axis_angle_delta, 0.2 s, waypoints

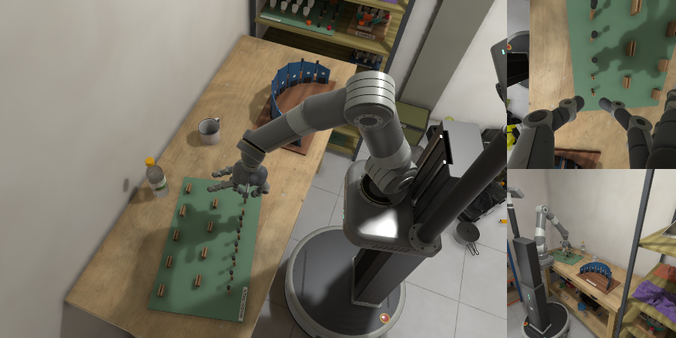R 490 15 149, 9 -1 -100, 99 -5 9, 25, tips 0 -25 175, 30 125 157, 0 23 178, -30 124 157. Base. Camera 361 697 1338, 9 -55 -83, -99 -15 0

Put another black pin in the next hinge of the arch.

position: 1.3 6.6 -2.8; rotation: 0.20 -0.06 0.98 2.8; gripper: 2.5; thumb: 0.0 0.0 0.0; index: 0.0 -0.1 0.1; middle: 0.0 0.0 0.0; ring: 0.0 0.0 0.0
base: 0.1 0.0 0.0
